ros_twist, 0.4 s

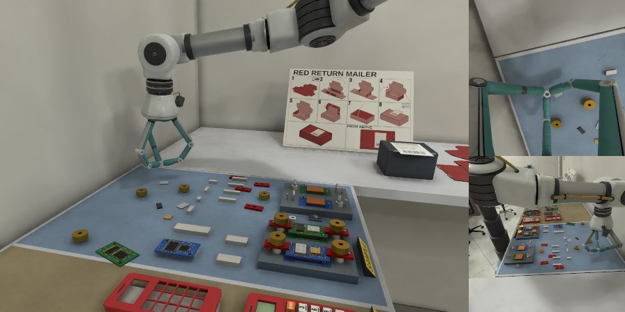R 653 -369 19, 8 -7 -99, -74 66 -11, 10, tips 0 -11 167, 10 6 167, -10 5 167. Base. Camera 308 315 298, 21 -93 -30, -97 -22 2

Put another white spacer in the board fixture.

twist: {linear: {x: -0.224, y: 0.004, z: 0.022}, angular: {x: -0.01, y: 0.00, z: 0.39}}
gripper: {position: 0.000}
thumb: {thumb_x: 0.000, thumb_y: 0.000, thumb_z: 0.000}
index: {index_x: 0.000, index_y: 0.000, index_z: 0.000}
middle: {middle_x: 0.000, middle_y: 0.000, middle_z: 0.000}
cmd_vel: {linear: {x: 0.000, y: 0.000}, angular: {z: 0.000}}
